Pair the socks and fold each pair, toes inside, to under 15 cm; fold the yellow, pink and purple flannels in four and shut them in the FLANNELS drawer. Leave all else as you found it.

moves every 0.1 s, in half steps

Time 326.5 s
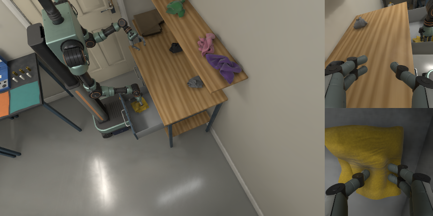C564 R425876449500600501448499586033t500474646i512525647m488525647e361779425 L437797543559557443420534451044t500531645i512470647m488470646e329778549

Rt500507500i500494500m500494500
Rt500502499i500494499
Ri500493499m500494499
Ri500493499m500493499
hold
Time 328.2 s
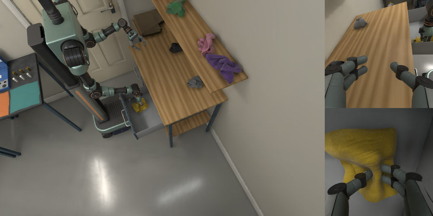C564 R425876449500600500449500586014t500480644i512511646m488511645e360779425 L437797543559557443420534451044t500531645i512470647m488470646e329778549

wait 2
R497496497
R497488497
R497484497t500519492
R499480497
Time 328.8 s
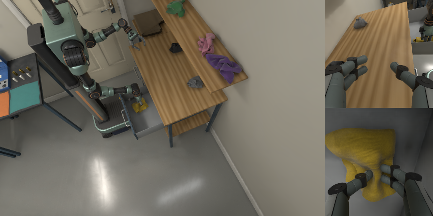C564 R425874449500600500449500586013t500480644i512510645m488510645e359779424 L437797543559557443420534451044t500531645i512470647m488470646e329778549

R499478497t500519492
R498478499
R499476497498500499500
R500470494496502499500
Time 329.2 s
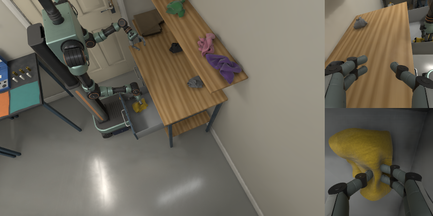C564 R425870449500600500449500586012t500481644i512510645m488509645e357778423 L437797543559557443420534451044t500531645i512470647m488470646e329778549

R503466493496502499500i500485493
R503466493496504499500
R502468494494504498500
R501468492494502498500i500485494
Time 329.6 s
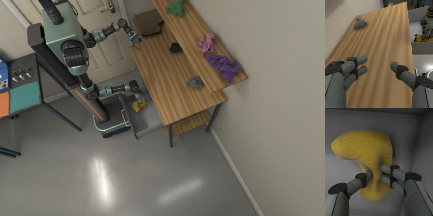C564 R426863447501600496451504587012t500481644i512510645m488509645e355778423 L437797543559557443420534451044t500531645i512470647m488470646e329778549

R505472481491504495500
R511480466486506492500
R514484458481506493500
R517484457479506492500t500519492
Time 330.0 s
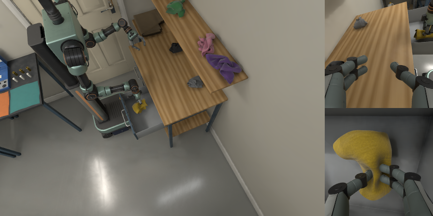C564 R428859441505599487454514588011t500481644i512509645m488509645e354778421 L437797543559557443420534451044t500531645i512470647m488470646e329778549

R517484457480506490500
R514484458480506490500
R514490458480506490500i500485493
R514498458480504490500
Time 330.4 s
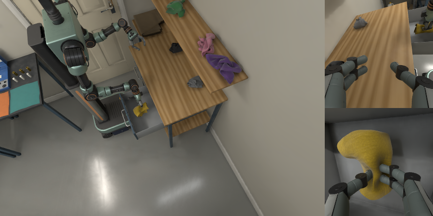C564 R432856432511596473459529586010t500481644i512509645m488508645e354778420 L437797543559557443420534451044t500531645i512470647m488470646e329778549

R515504456480504490500
R515506456479504492500m500487495
R517506457478502491500t500519492
R515504461478502489500
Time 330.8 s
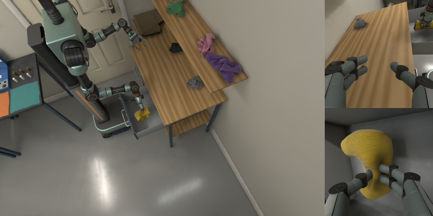C564 R436857422516590459463544582010t500481644i512508645m488507644e356778420 L437797543559557443420534451044t500531645i512470647m488470646e329778549

R508502475
R502500490494502498500
R499498497498500499500
hold
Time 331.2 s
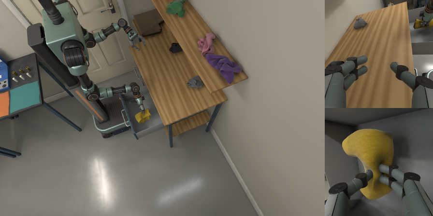C564 R437857419518587454465550579009t500481644i512508645m488507644e357778420 L437797543559557443420534451044t500531645i512470647m488470646e329778549

hold
hold
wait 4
R497508501
R497516503504502501500
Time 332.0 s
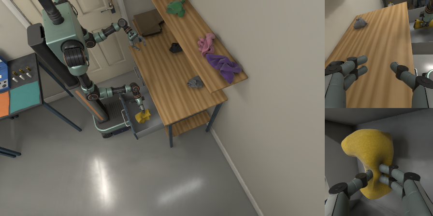C564 R437859419518587454465549580009t500481644i512508645m488507644e357778420 L437797543559557443420534451044t500531645i512470647m488470646e329778549

R498518506
R497518507506500500500
R492518516510500502500
R488514525511500504500
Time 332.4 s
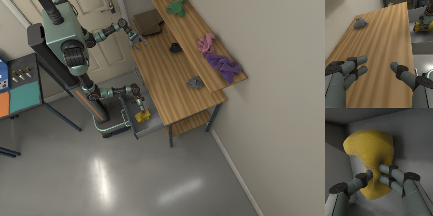C564 R436863422516590459465544582009t500481644i512508645m488507645e358778421 L437797543559557443420534451044t500531645i512470647m488470646e329778549

R485512533513500505500t500520492
R487512534513500505500
R486514531513500505500m500487494
R488514532513500505500i500485493
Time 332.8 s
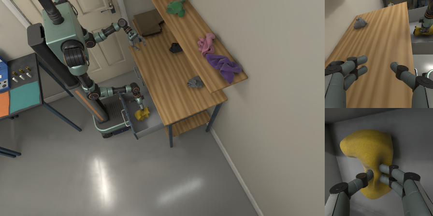C564 R433866429513594467463535586009t500482644i512509646m488508645e358778423 L437797543559557443420534451044t500531645i512470647m488470646e329778549

R485510533515500506500i500484493
R484506535515500506500m500486494
R484504535515500506500
R484506535515500506500t500519491
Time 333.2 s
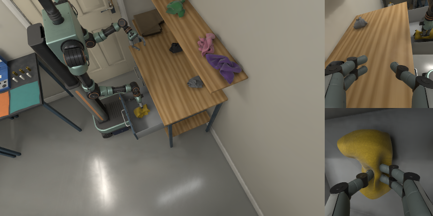C564 R430868436509597477462524589009t500483644i512509646m488508646e357778424 L437797543559557443420534451044t500531645i512470647m488470646e329778549

R484506535517500506500
R484504535517500506500m500485493
R485502533515500506500
R485502533513500505500t500519492
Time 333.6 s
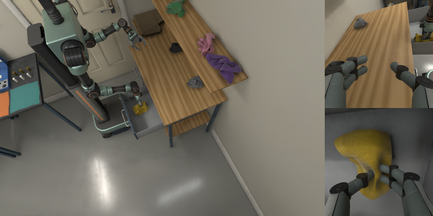C564 R427869444504599488461513591009t500483644i512509646m488508646e357778425 L437797543559557443420534451044t500531645i512470647m488470646e329778549

R485502533513500505500i500483492
R485500533515500506500
R487500534515500506500
R486502531513500505500
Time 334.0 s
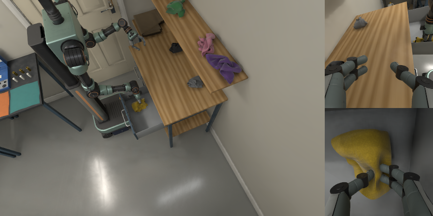C564 R424870451501600498461502592008t500484644i512509647m488508646e356778426 L437797543559557443420534451044t500531645i512470647m488470646e329778549

R491506518509500504500
R497510503506500502500
R501512496504500500500
R502514494504500500500
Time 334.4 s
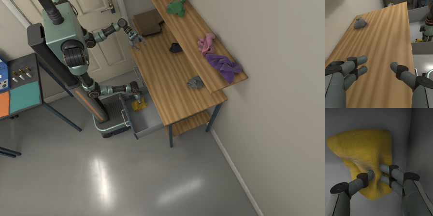C564 R424872453499600502460498592008t500484644i512509647m488509646e357778426 L437797543559557443420534451044t500531645i512470647m488470646e329778549

R500514494
R500512494502500501500
R499508497
hold
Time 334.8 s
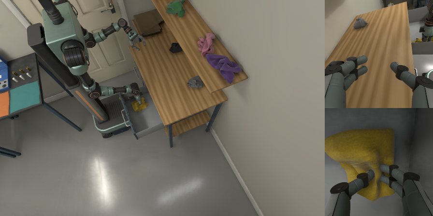C564 R424874452499600503461497592008t500484644i512509647m488508646e359779425 L437797543559557443420534451044t500531645i512470647m488470646e329778549

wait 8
R498502499i500483492m500485493
Rt500510495i500492495m500494496
R499502497t500497500i500507499m500508500
R499500497t500489502i500516500m500517501
Rt500488502i500517500m500518501
R499498497t500489502i500515501m500516501
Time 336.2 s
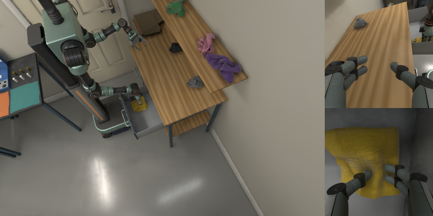C564 R424875452499600503461497592029t500476645i512522646m488521646e359779425 L437797543559557443420534451044t500531645i512470647m488470646e329778549

Rt500492501i500511500m500511500
R501498498i500507500m500508500
R501498498t500497500i500502500
R499494497t500505499i500496500m500498500
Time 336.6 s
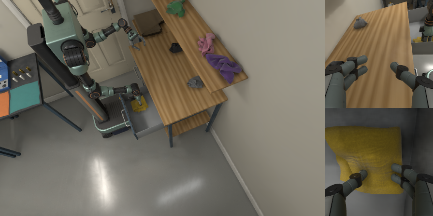C564 R424874451499600503461497592047t500468646i512532646m488532646e359779425 L437797543559557443420534451044t500531645i512470647m488470646e329778549

R499480497t500515496i500489498m500489498
R500464496t500522493i500484496m500482496
R503444493504500501500t500520493i500484496m500483496
R502436488507500503500t500490503i500505502m500504502
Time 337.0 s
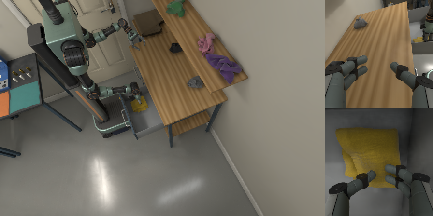C564 R425867450499600504461496592011t500489640i512517643m488517643e357778422 L437797543559557443420534451044t500531645i512470647m488470646e329778549

R503456493
R500482496
hold
hold
